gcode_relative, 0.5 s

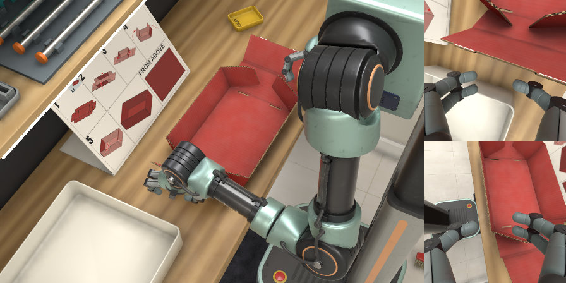R 243 -133 147, 27 52 -81, 96 -16 22, 52, tips 0 -35 132, 12 33 134, -12 34 134. L 392 277 115, 30 -12 -95, -94 -20 -28, 52, tips 0 35 133, 12 -35 134, -12 -34 134. Base. Camera -25 732 1202, 31 -48 -82, -88 -47 -5

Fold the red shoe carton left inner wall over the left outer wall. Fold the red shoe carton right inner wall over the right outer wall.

T1 G91 G1 X59.6 Y-116.3 Z21.4 A-19.0 B-5.7 C-2.8 S53.0
T2 G91 G1 X23.2 Y2.4 Z-3.4 A-1.7 B6.0 C4.3 S52.6
